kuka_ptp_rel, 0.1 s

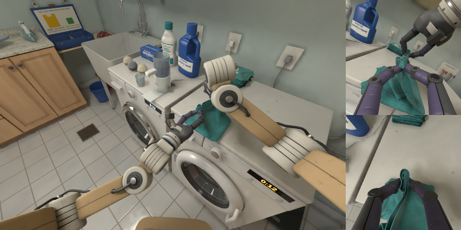R joints 60 3 -53 84 34 -109 132, 573 -150 114, 57 -22 -79, -48 -87 -10, 0, tips 0 -7 147, 0 10 148. L joints 23 5 -61 99 24 -19 132, 484 -72 105, 81 -58 3, -52 -70 49, 0, tips 0 9 144, 0 -7 145. Torso joints 458. Base. Head 3 46. Camera 106 4 478, 69 4 -72, 5 -100 0

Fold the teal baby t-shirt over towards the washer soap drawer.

R: PTP_REL {A1 0.13, A2 0.88, A3 0.26, A4 1.90, A5 0.69, A6 -0.95, A7 0.76}
R: GRIP(0.0)
L: PTP_REL {A1 0.63, A2 0.09, A3 -0.59, A4 1.07, A5 0.11, A6 -1.06, A7 -2.48}
